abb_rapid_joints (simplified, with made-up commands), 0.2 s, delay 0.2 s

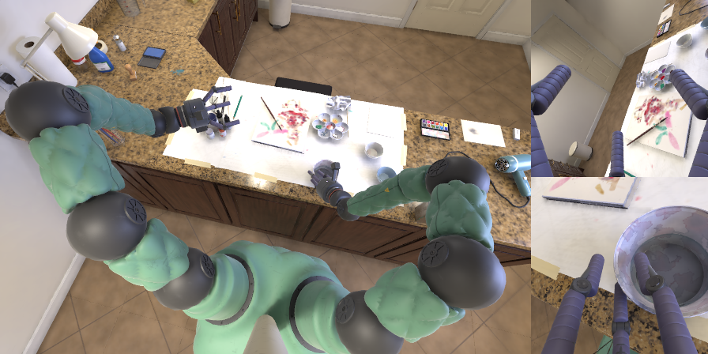R joints 16 35 52 95 145 47 -34, 512 -77 65, 68 46 -57, 63 -76 14, 37. L joints 35 17 26 100 79 73 8, 541 234 371, 56 -82 -7, -79 -51 -32, 102. Torso joints 442. Camera 36 15 980, 42 10 -90, 23 -97 0
T_ROB_R: MoveAbsJ [16.0,34.7,51.7,94.9,145.2,47.4,-33.7], v10, fine, tool0;
T_ROB_R: g_MoveTo 37.0;
T_ROB_L: MoveAbsJ [34.5,16.7,26.4,99.5,79.1,72.5,8.5], v10, fine, tool0;
T_ROB_L: g_MoveTo 102.0;
Set_torso [442.2];

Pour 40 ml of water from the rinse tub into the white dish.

T_ROB_R: MoveAbsJ [15.5,36.9,52.0,92.6,146.7,47.6,-34.6], v50, fine, tool0;
